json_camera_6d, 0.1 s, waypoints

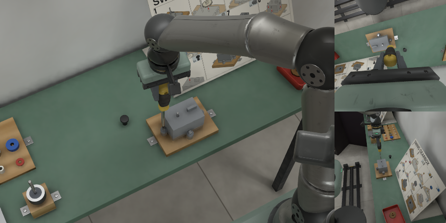R -8 -45 1312, 0 51 86, -94 30 -17, 31. Camera 1331, 1 -50 -86
{"arm": {"position": [-0.008, -0.045, 1.312], "rotation": [0.344, 0.808, -0.479, -0.939, 0.297, -0.174], "gripper": 0.031}}

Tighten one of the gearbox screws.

{"arm": {"position": [-0.008, -0.044, 1.314], "rotation": [0.870, 0.426, -0.249, -0.493, 0.753, -0.435], "gripper": 0.021}}
